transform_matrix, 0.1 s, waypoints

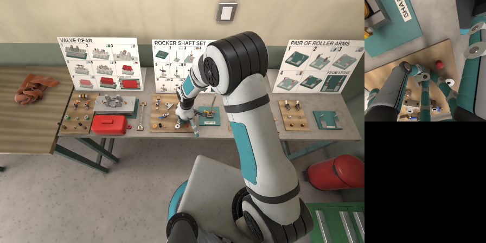R 409 350 848, 0 0 -100, -56 83 0, 19, tips 0 -18 147, 112 -36 129, 10 14 147, -10 14 147, -113 -36 129. Base. Camera 0 212 1705, 41 16 -90, 36 -93 0
matrix: -0.828 -0.561 0.003 0.409 -0.561 0.828 0.001 0.350 -0.003 0.000 -1.000 0.848; gripper: 0.019; thumb: 0.000 -0.018 0.147; index: 0.112 -0.036 0.129; middle: 0.010 0.014 0.147; ring: -0.010 0.014 0.147; little: -0.113 -0.036 0.129
base: 0.000 0.000 0.000

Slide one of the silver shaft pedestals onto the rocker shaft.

matrix: -0.829 -0.560 0.003 0.408 -0.560 0.829 0.000 0.350 -0.002 -0.001 -1.000 0.847; gripper: 0.001; thumb: 0.000 -0.007 0.141; index: 0.106 -0.034 0.134; middle: 0.004 0.007 0.142; ring: -0.005 0.006 0.142; little: -0.106 -0.034 0.134
